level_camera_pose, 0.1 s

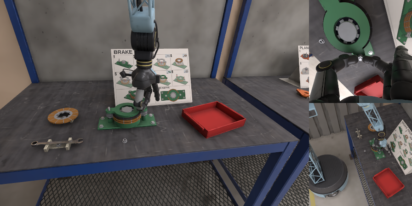R -31 370 630, 1 100 0, 31 0 95, 9, tips 0 -18 158, 30 106 171, 0 15 160, -30 101 174. Base. Camera 447, 2 49 87, 100 -4 0
R492593408501600500531500595009t500500500i500500500m500500500r500500500 B500500500

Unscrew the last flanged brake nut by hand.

R492593408500600500488500599000t500505498i500502498m500492495r500498501
